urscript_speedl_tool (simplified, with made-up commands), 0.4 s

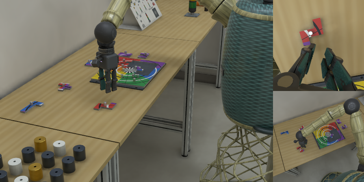R -125 676 1485, 1 100 -1, -62 1 79, 27. Base. Camera 747, 0 43 90, 100 1 0

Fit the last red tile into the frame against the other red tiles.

speedl(in_tool([0.121, -0.081, 0.021, 0.00, 0.00, 0.00]), a=5)
rq_move(193)
set_base([0.000, 0.000, 0.000])
